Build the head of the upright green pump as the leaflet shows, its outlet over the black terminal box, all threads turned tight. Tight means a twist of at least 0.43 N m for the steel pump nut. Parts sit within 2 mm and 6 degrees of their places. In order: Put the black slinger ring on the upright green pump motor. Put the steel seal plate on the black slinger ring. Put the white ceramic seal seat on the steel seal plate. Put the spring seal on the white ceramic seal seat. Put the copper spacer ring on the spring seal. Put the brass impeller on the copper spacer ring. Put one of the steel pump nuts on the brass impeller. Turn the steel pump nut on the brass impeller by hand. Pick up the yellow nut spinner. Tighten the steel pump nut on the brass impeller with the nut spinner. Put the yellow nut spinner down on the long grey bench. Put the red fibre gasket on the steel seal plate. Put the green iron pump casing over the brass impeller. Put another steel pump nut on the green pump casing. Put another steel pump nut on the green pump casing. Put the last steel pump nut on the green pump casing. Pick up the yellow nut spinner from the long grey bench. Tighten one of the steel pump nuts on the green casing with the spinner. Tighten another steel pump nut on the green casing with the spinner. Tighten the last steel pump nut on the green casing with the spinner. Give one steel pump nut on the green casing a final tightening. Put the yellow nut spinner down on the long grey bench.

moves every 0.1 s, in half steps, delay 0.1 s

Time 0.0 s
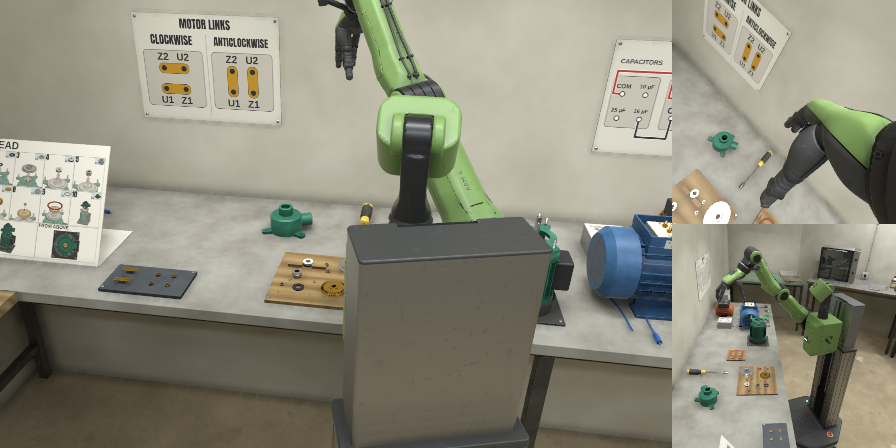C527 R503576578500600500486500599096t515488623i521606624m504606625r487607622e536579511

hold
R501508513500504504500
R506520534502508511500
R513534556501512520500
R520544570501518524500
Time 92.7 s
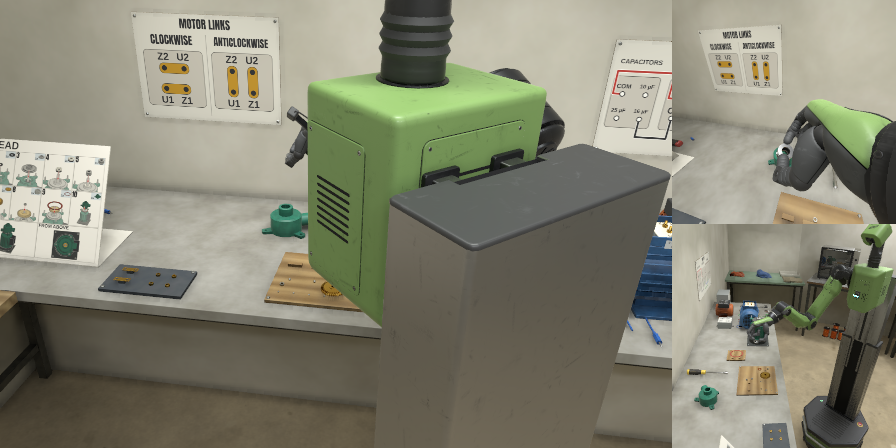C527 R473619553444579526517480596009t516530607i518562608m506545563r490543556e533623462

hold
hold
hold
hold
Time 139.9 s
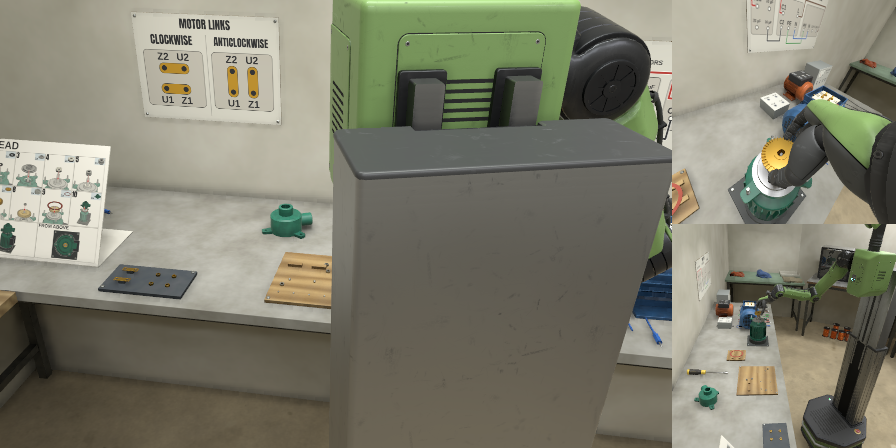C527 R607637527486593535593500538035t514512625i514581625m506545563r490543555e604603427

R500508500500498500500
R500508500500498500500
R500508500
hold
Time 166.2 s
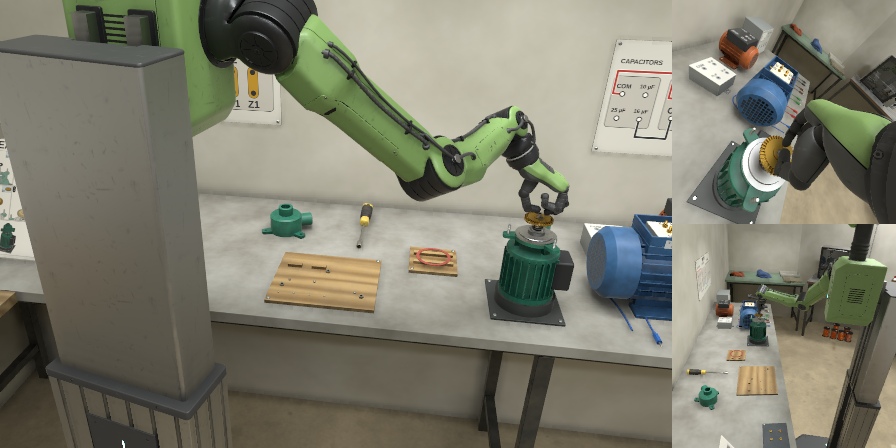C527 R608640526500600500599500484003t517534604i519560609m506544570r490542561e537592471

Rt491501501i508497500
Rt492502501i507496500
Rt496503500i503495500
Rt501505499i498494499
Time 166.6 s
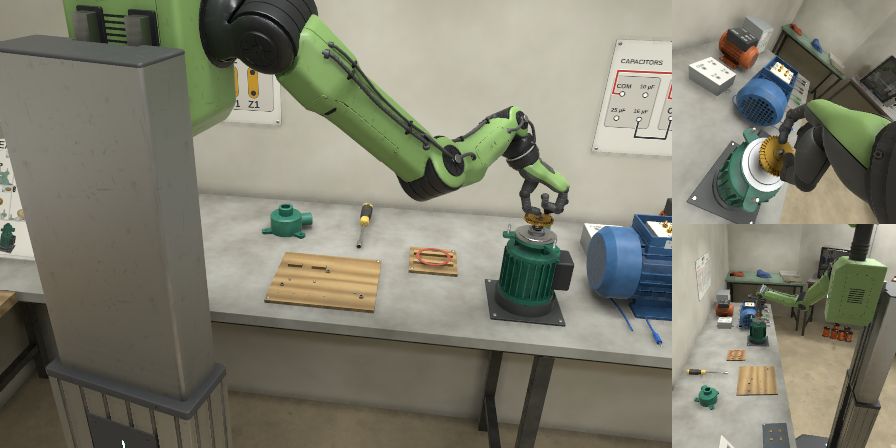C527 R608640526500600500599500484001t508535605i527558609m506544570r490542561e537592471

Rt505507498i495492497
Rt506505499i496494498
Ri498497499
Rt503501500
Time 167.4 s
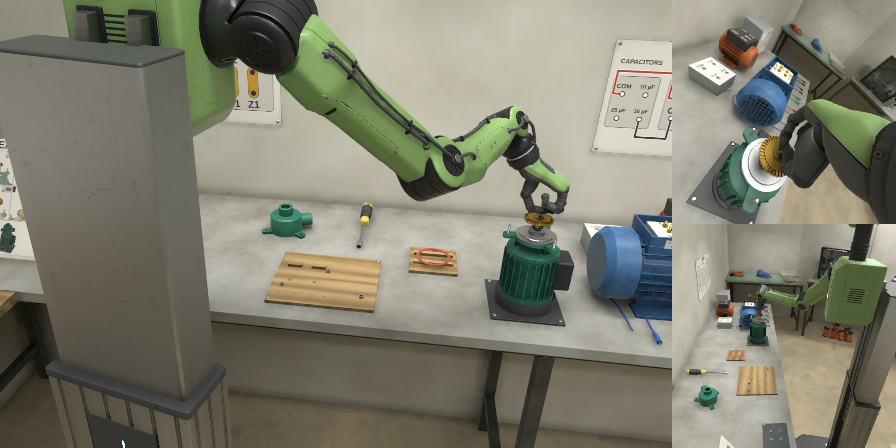C527 R608640526500600500599500484000t514542604i522551607m506544570r490542561e537592471

hold
Rt504501499
Rt501495502i499505502
Rt501494501i499507502
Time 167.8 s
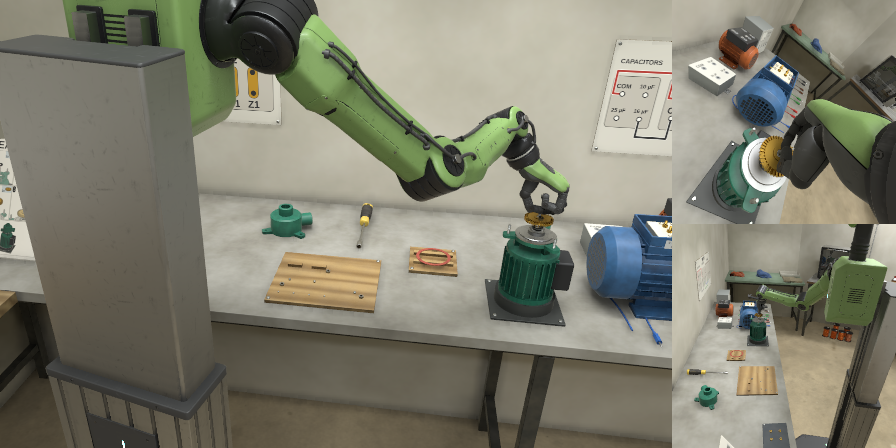C527 R608640526500600500599500484000t517540603i520552607m506544570r490542561e537592471

Rt500494501i499508501
Rt498496500i500505500
Rt495498500i504502500
Rt491500500i507498500
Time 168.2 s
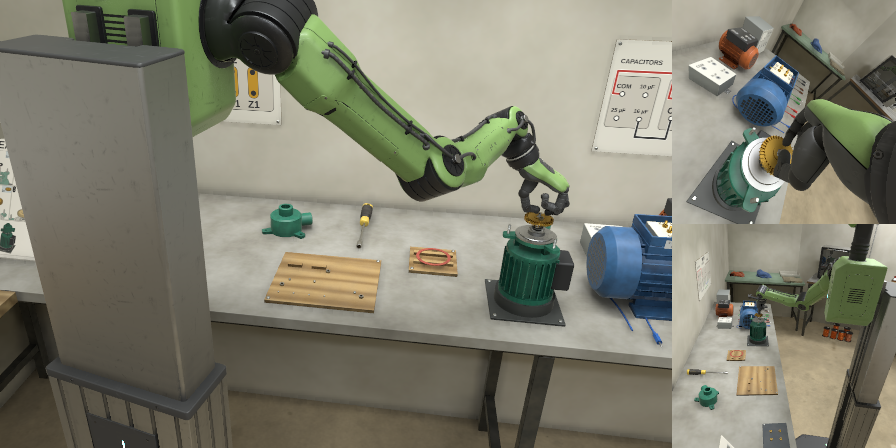C527 R608640526500600500599500484003t517534604i519560609m506544570r490542561e537592471

Rt491502501i508496500
Rt494503501i505496500
Rt500505500i500495499
Rt504507498i496493498
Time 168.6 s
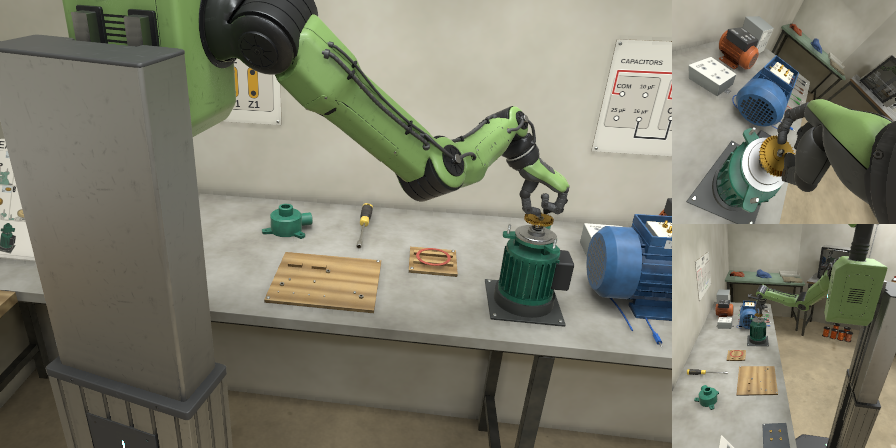C527 R608640526500600500599500484000t507535605i527557609m506544570r490542561e537592471

Rt506507498i495492498
Rt505504499i497496499
Rt503501500
Rt503499500
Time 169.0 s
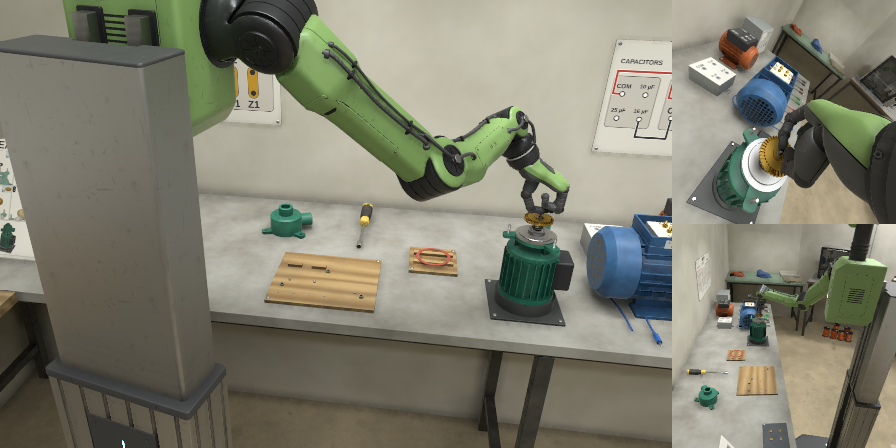C527 R608640526500600500599500484000t512543604i523550608m506544570r490542561e537592471

Ri499500499
Rt503500499i498500499
Rt503500499i497499499
Rt504500499
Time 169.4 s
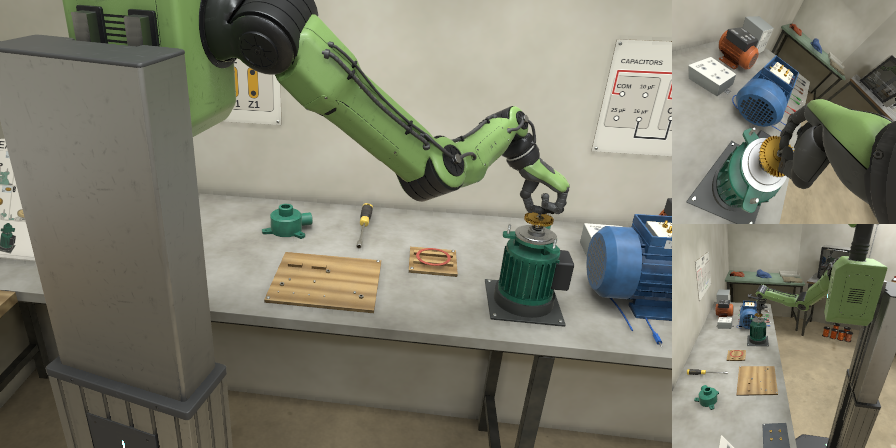C527 R608640526500600500599500484000t515541604i521552608m506544570r490542561e537592471

Ri499499499
Rt503501499
Rt501495501i499506501
Rt500494501i498509501
Rt499494501i499508501
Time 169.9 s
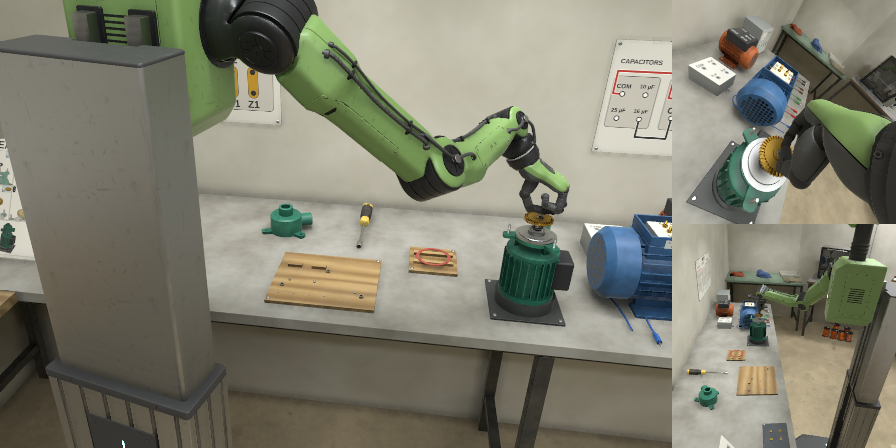C527 R608640526500600500599500484000t518539603i519553608m506544570r490542561e537592471

Rt496497501i502504501
Rt493499501i507500501
Rt491501500i509497500
Rt492502500i506495500
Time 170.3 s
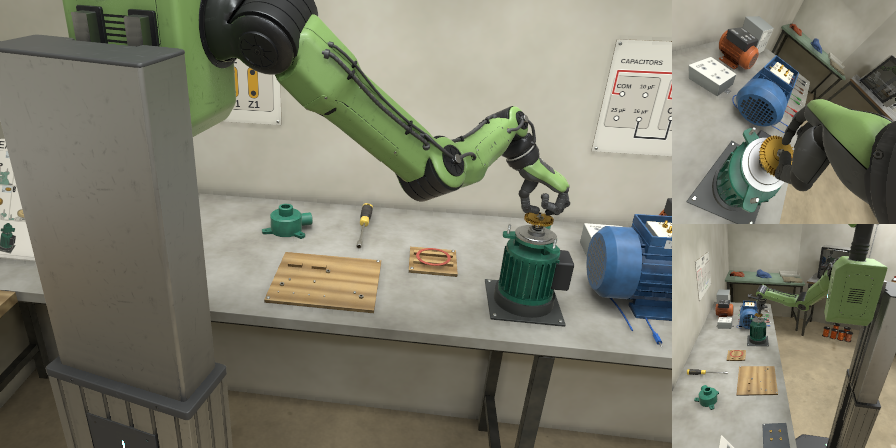C527 R608640526500600500599500484004t514534605i521561609m506544570r490542561e537592471

Rt497504500i501495499
Rt502506499i497493498
Rt506507498i496493497
Rt506505499
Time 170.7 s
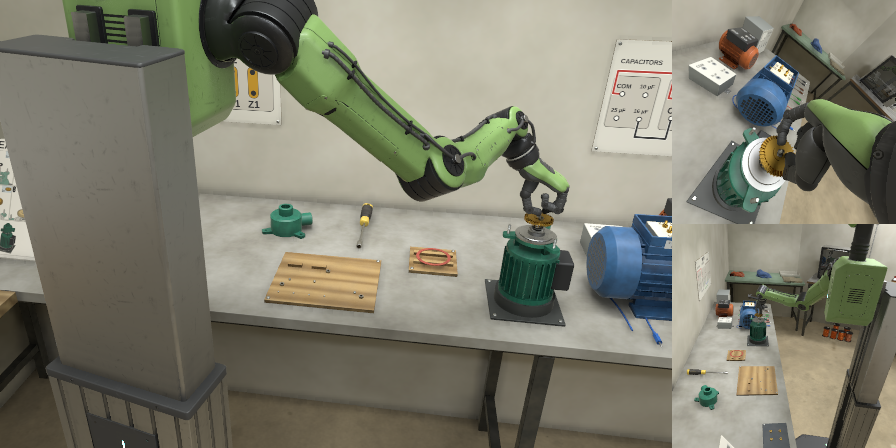C527 R608640526500600500599500484000t508538605i526554608m506544570r490542561e537592471

Ri498498499
Rt502500500i498499500
Rt502499500
Rt503499499i498499499
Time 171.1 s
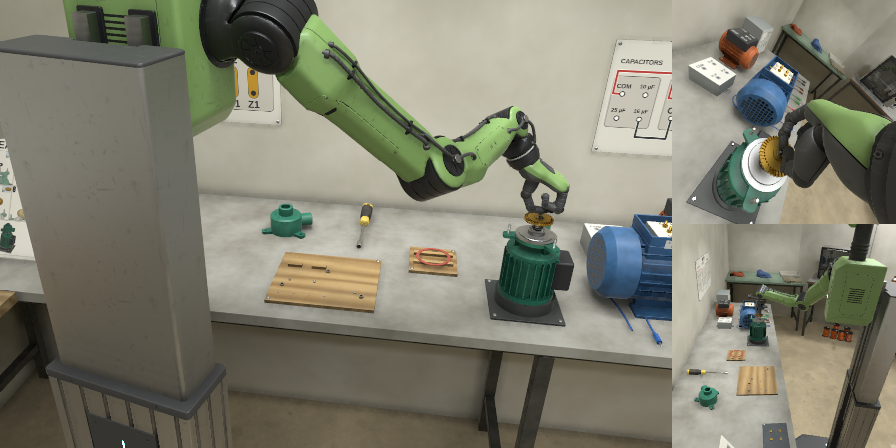C527 R608640526500600500599500484000t513542604i523551607m506544570r490542561e537592471

Rt503500499i498499499
Rt504501499i498499499
hold
Rt503501499
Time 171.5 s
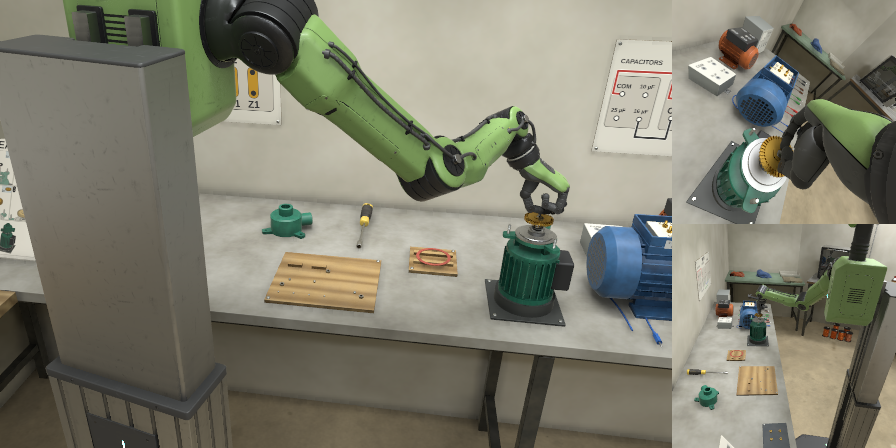C527 R608640526500600500599500484000t516541604i520551607m506544570r490542561e537592471

Rt501495502i499505502
Rt500494501i498508502
Rt500494501i498509501
Rt498496500i501505500
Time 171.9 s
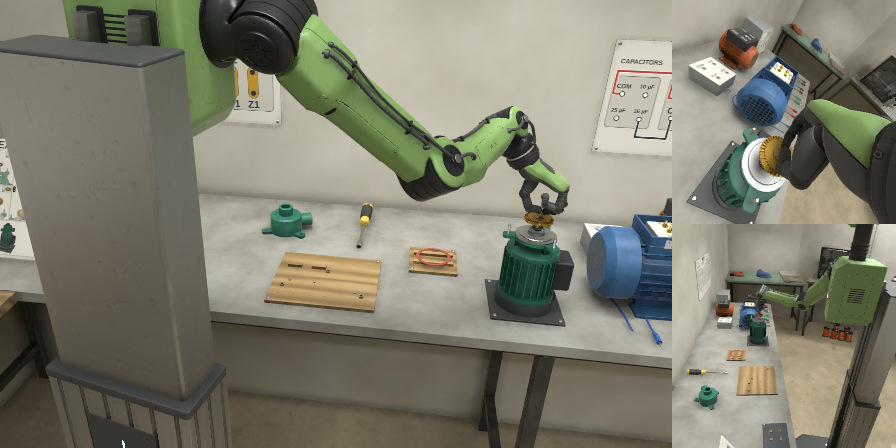C527 R608640526500600500599500484000t517537604i519556609m506544570r490542561e537592471

Rt494499500i505501500
Rt491501500i508497500
R500500500t491502501i508496500
Rt495503500i504495499
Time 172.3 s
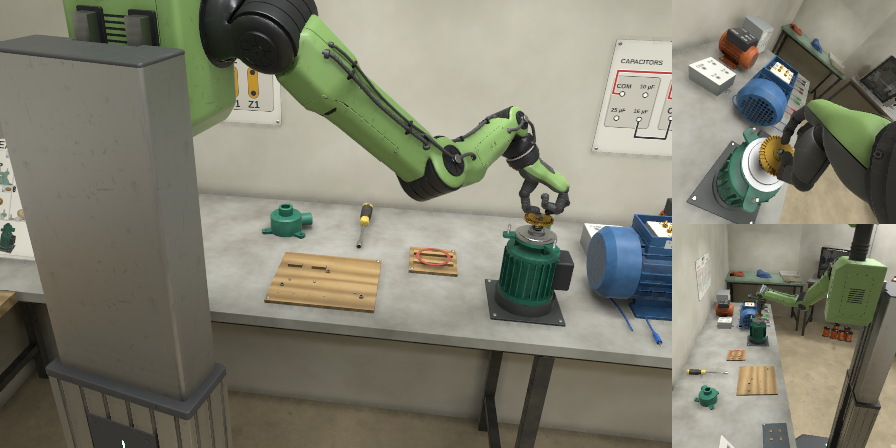C527 R608640526500600500599500484003t512534604i523560609m506544570r490542561e537592471

Rt501505500i499494499
Rt505507498i495493498
Rt506507498i495493498
Rt505503499i498496499
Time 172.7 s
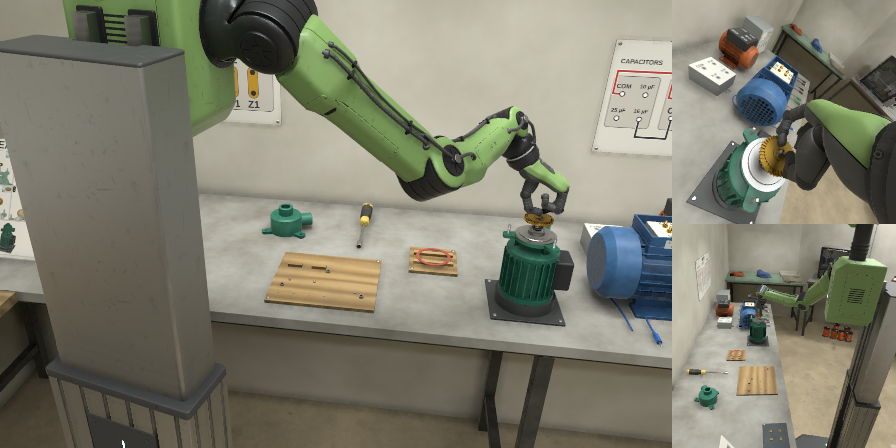C527 R608640526500600500599500484000t509540604i525553608m506544570r490542561e537592471

Ri499499500
Ri499500499
Rt503499500i498500499
Ri498500499
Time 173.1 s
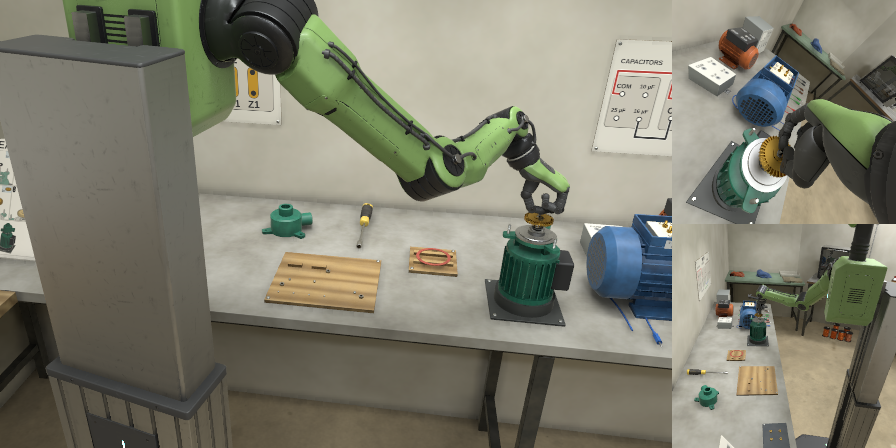C527 R608640526500600500599500484000t513542604i523551608m506544570r490542561e537592471

Rt504500499i498499499
Rt504500499i498499499
Rt504501499
hold
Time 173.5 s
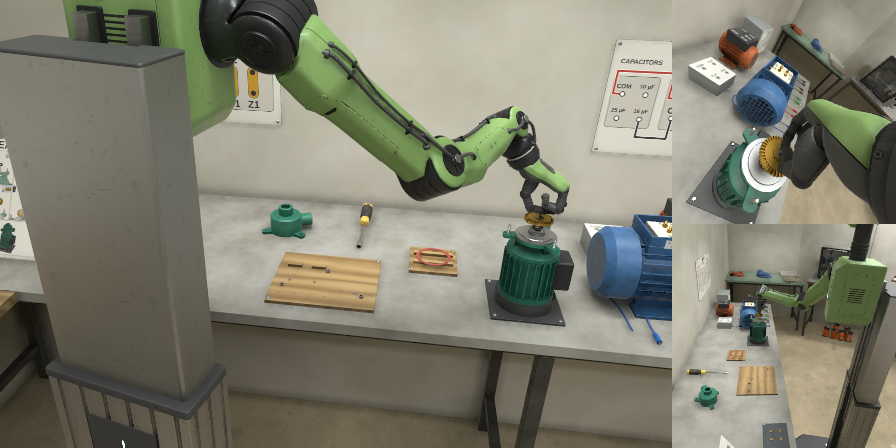C527 R608640526500600500599500484000t516540604i520552607m506544570r490542561e537592471

Rt501495501i499507502
Rt500493501i499509502
Rt499494501i500508501
Rt495497501i503503500
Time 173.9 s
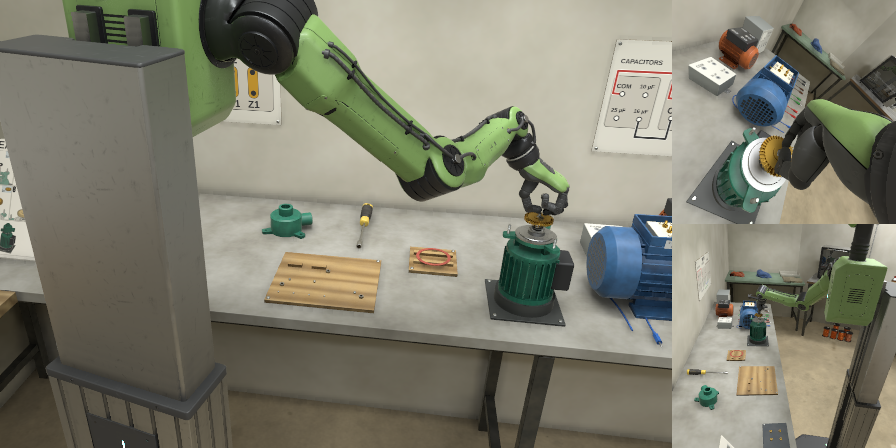C527 R608640526500600500599500484000t518537604i518557609m506544570r490542561e537592471

Rt492500501i507499500
Rt490502500i508496500
Ri506496500
Rt499504499i501495499
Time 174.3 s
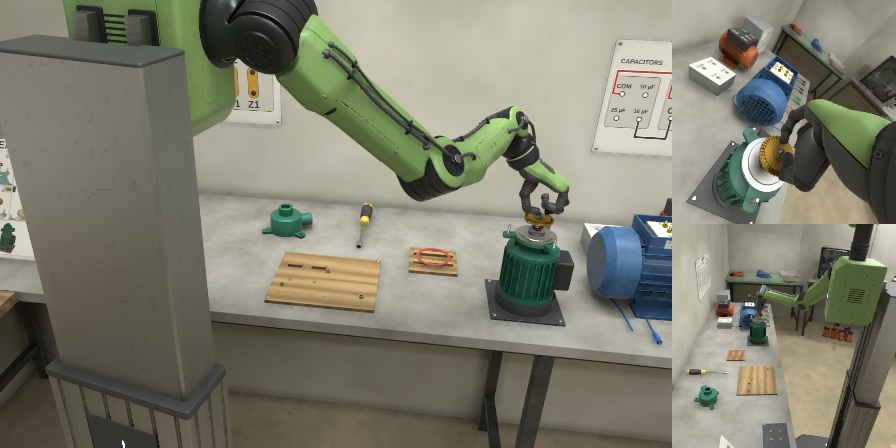C527 R608640526500600500599500484002t510535605i525559609m506544570r490542561e537592471

Rt504506499i497493498
Rt506507499i495492498
Ri496495499
Rt503502500
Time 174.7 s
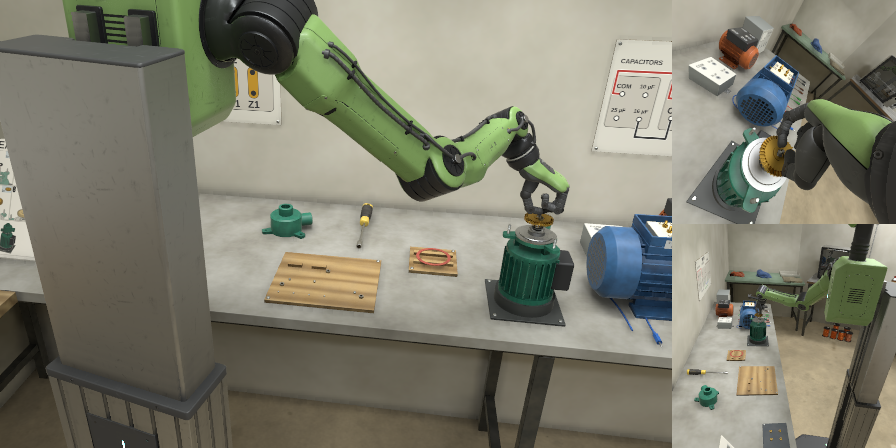C527 R608640526500600500599500484000t511541604i524551607m506544570r490542561e537592471

Rt503500500i499499499
Ri499500499
Rt503499499i498500498
Rt504500499i498500499
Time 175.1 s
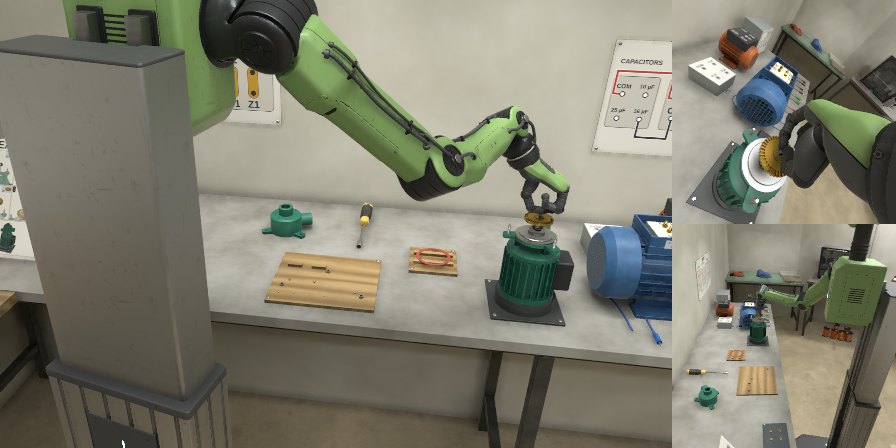C527 R608640526500600500599500484000t513542604i523551608m506544570r490542561e537592471

Rt504500499i498499499
Rt504501499
Ri499499500
Rt501495502i499505502
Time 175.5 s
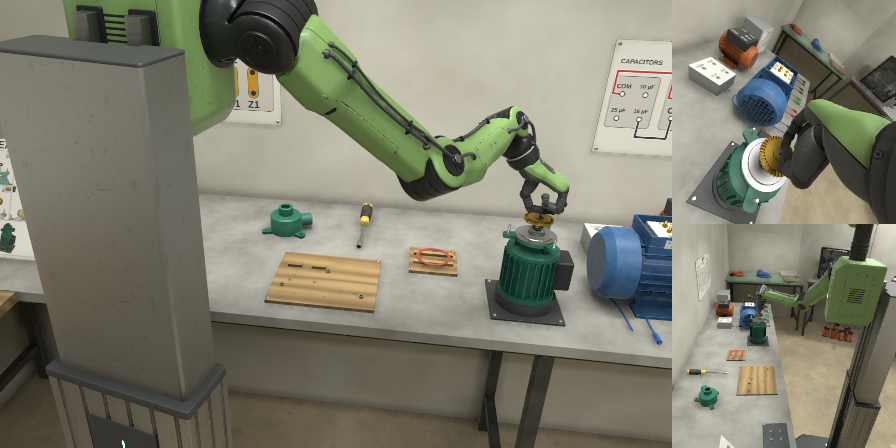C527 R608640526500600500599500484000t517540603i520552607m506544570r490542561e537592471

Rt500494501i498508502
Rt500494501i499508501
Rt497496500i502505500
Rt494499501i506501500
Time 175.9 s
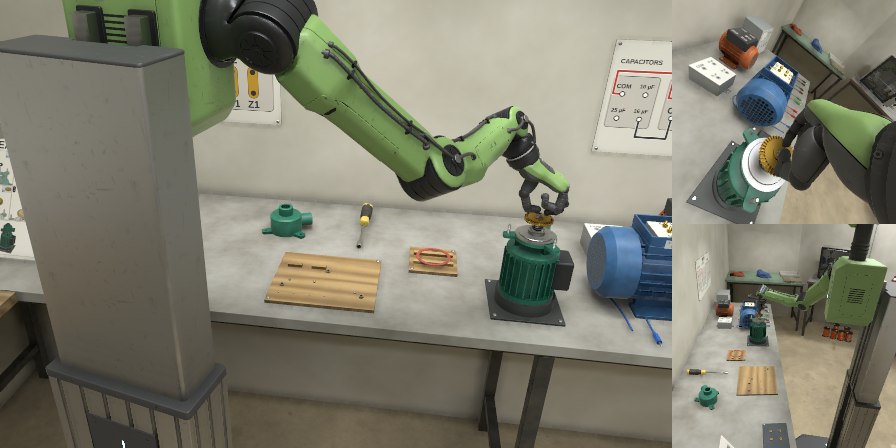C527 R608640526500600500599500484001t517535604i518559609m506544570r490542561e537592471

Rt490501501i508497500
Rt491502501i507496500
Rt496503500i503495500
Rt502505499i498494499
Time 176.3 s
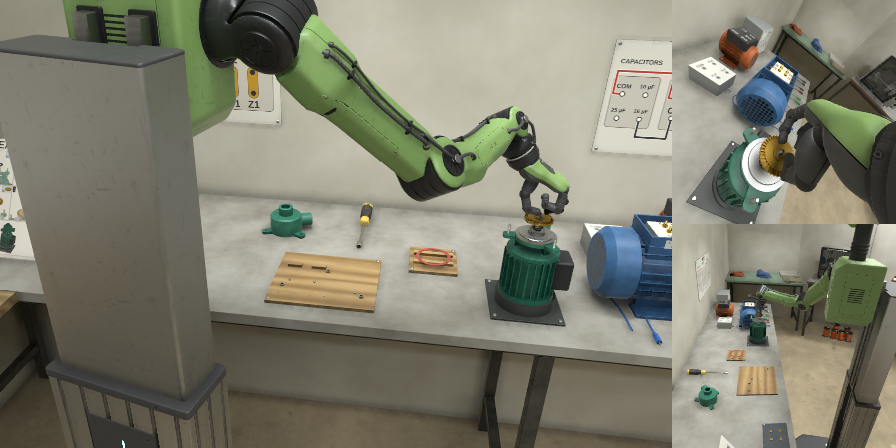C527 R608640526500600500599500484001t508535605i527558609m506544570r490542561e537592471

Rt506507498i495492498
Rt506505499
Rt504503499
Ri499499499
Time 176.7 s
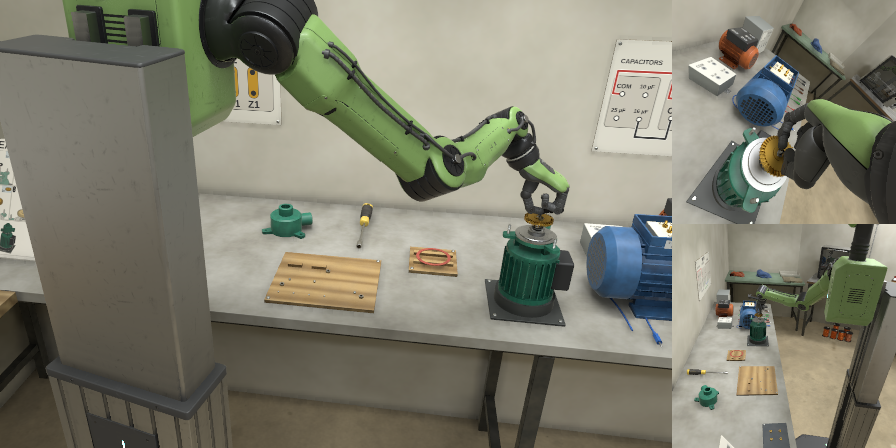C527 R608640526500600500599500484000t511541604i523550608m506544570r490542561e537592471

Rt503500500
Ri498500499
Rt504499499
Rt504500499i497500499
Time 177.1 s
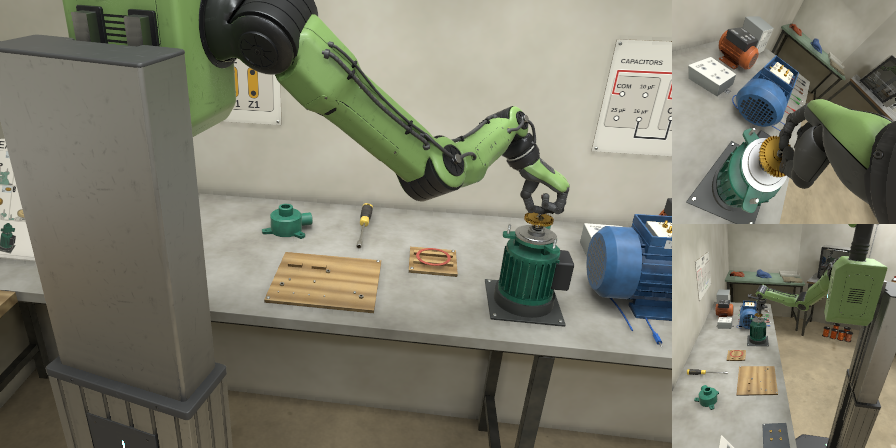C527 R608640526500600500599500484000t514541604i522551608m506544570r490542561e537592471

Rt504500499
Rt503501499
Rt501495502i499505502
Ri499507502
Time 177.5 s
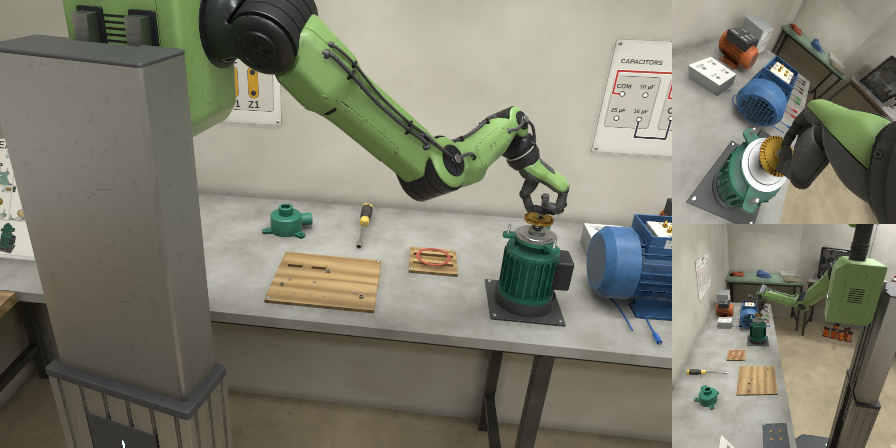C527 R608640526500600500599500484000t518540604i519553608m506544570r490542561e537592471

Rt500494501i499508501
Rt499495500i501505500
Rt495497500i504502500
Rt491500500i507498500
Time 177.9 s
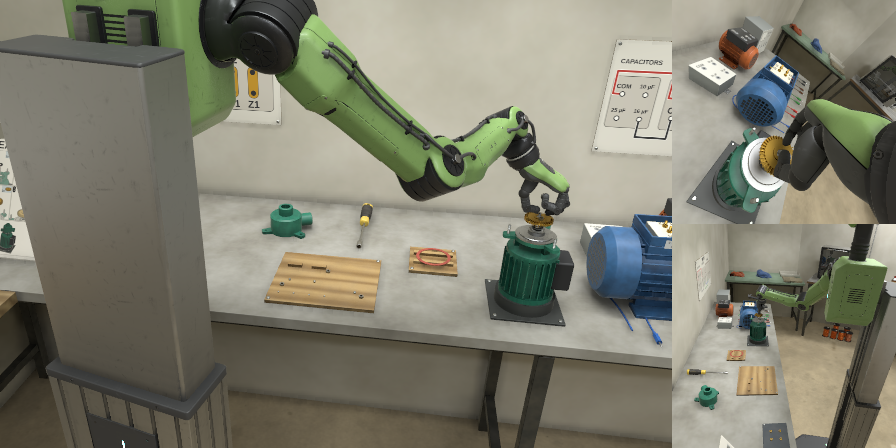C527 R608640526500600500599500484004t517534604i519560609m506544570r490542561e537592471

Rt491502501i508496500
Rt495503501i505496500
Rt500505500i500495499
Rt504507499i496493498
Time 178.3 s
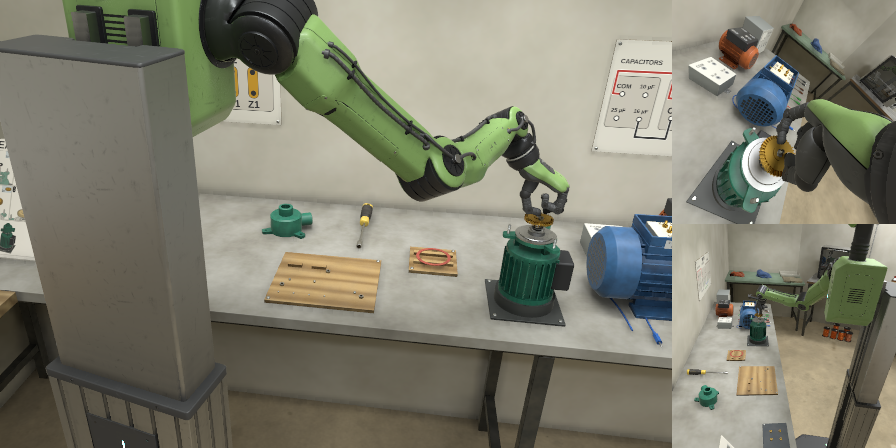C527 R608640526500600500599500484000t508536605i528556609m506544570r490542561e537592471

Rt505507498i495492498
Rt505503499i497496499
hold
Ri499500499
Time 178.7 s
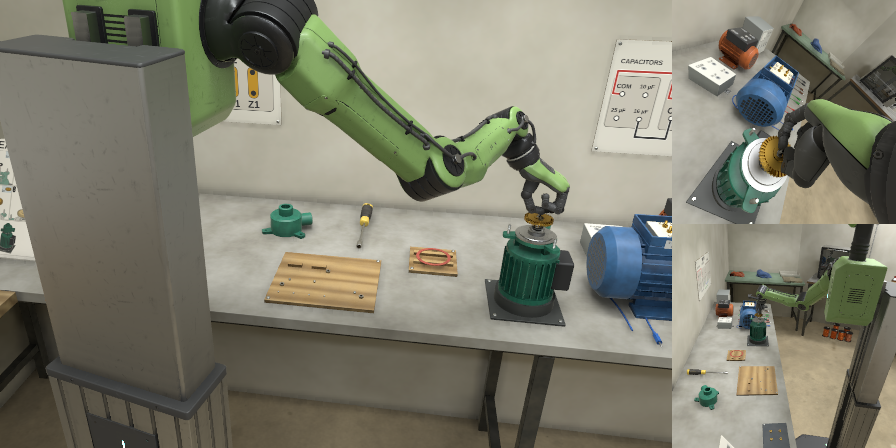C527 R608640526500600500599500484000t513542604i523550608m506544570r490542561e537592471

Rt502500500i498500499
Rt503500499
Rt504500499i498499499
Rt504500499i498499499
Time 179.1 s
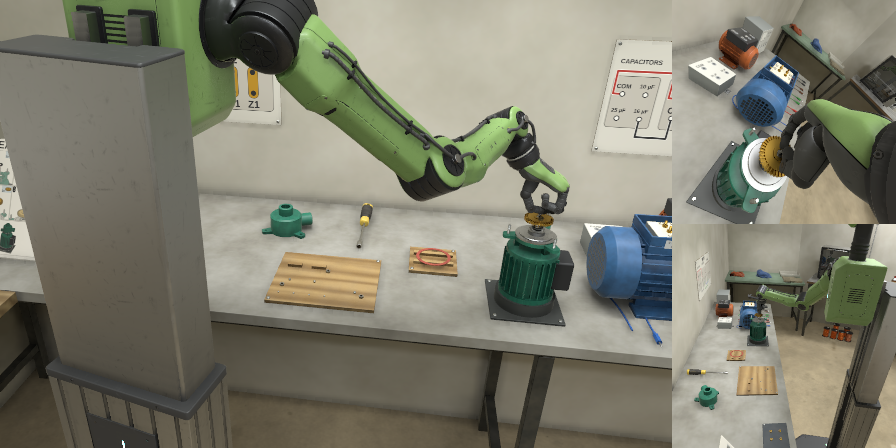C527 R608640526500600500599500484000t514541604i521551607m506544570r490542561e537592471

Rt504501499
hold
Rt501495502i499506502
Rt501493501i499509502
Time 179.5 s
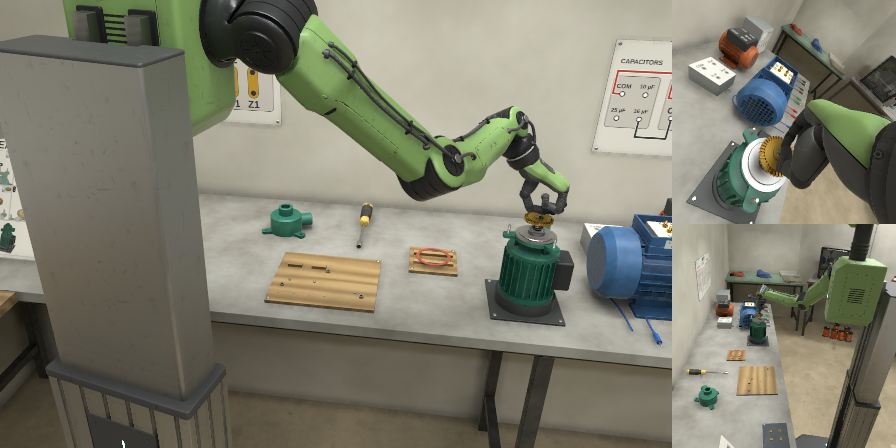C527 R608640526500600500599500484000t517540603i519552607m506544570r490542561e537592471

Rt499493501
Rt497496500i503504500
Rt492500501i506500500
Rt490502501i508497500
